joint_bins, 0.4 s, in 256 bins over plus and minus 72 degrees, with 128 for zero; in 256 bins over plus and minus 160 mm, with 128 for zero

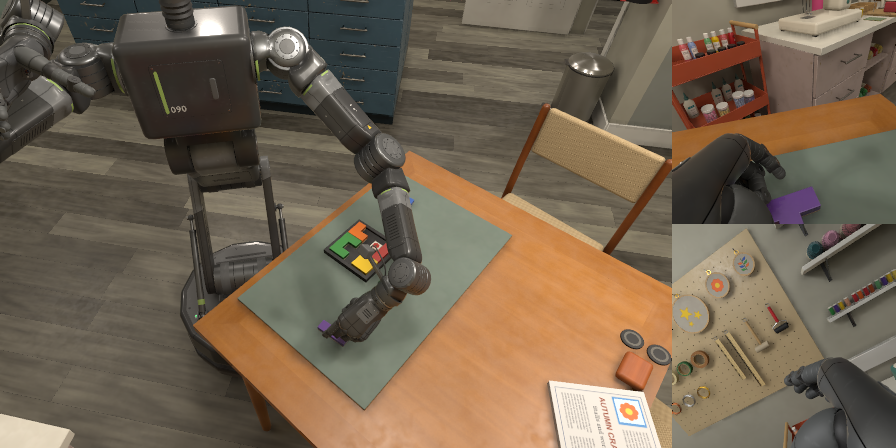R joints 87 35 -32 131 36 -106 120, 445 -134 1395, 71 64 -28, 70 -70 18, 96, tips 15 -12 123, 21 106 124, 4 106 125, -13 107 122, -28 104 102. L joints 46 37 -46 51 105 -73 -46, 502 255 794, -38 -36 -85, -69 73 0, 40, tips 15 -9 124, 15 -84 125, 6 -43 74, -10 -41 66, -22 -39 60. Torso joints 328. Base. Camera 1045 157 1751, -66 12 -74, 18 98 0

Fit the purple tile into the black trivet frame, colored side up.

128 128 128 128 128 128 128 255 128 128 128 128 128 128 128 128 128 128 128 128 128 128 128 129 127 128 125 127 127 127 107 128 128 128 128 128 128 128 128 128 128 128 128 128 128 128 128 128 128 128
